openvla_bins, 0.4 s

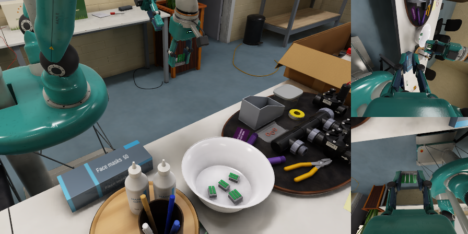R 10 -176 745, -13 65 75, -86 31 -41, 37. L -62 -333 873, 38 92 -11, 35 -25 -90, 13. Camera 1295, 0 -79 -61

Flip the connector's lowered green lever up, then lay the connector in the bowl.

116 84 175 141 126 137 73 142 151 113 100 140 115 35
